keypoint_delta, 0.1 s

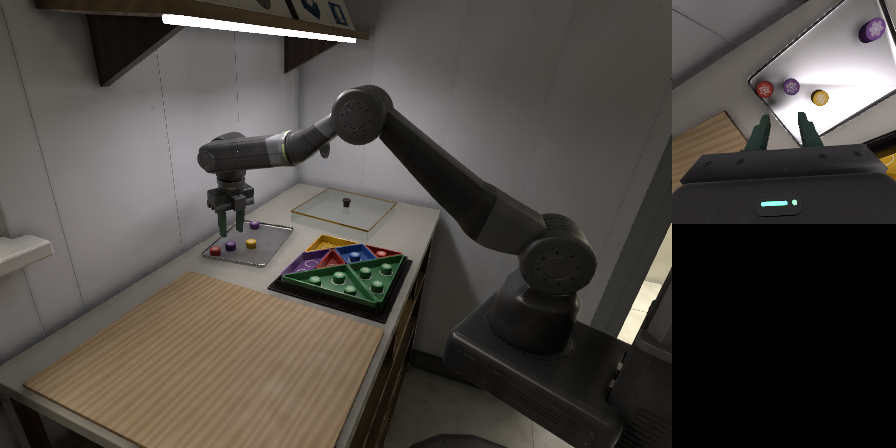R -257 461 922, -7 100 6, 71 1 71, 39. Base. Camera 548, 2 42 91, 100 -6 0

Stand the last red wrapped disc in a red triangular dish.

R463517500498500499492499504 B500500500
